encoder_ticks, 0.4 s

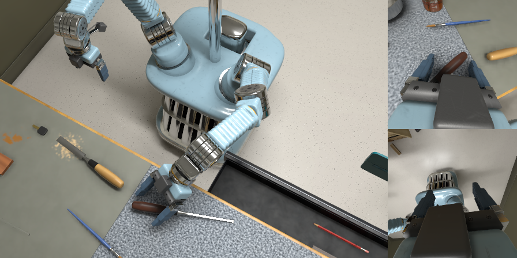R joints -49 9 -32 74 -15 104 15, 425 -203 902, 0 0 -100, 0 -100 0, 94. L joints 11 38 52 35 -40 69 -22, 719 217 959, 71 -35 -61, -49 -87 -8, 85. Torso joints 247. Camera 888 503 2079, -34 -24 -91, -50 86 -4
1487,2151,1683,2894,1879,3227,2213,94,2173,2483,2636,2449,1597,2832,1797,85,247

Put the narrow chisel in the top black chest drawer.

1487,2151,1683,2893,1880,3227,2213,94,2181,2493,2682,2444,1555,2843,1806,67,247
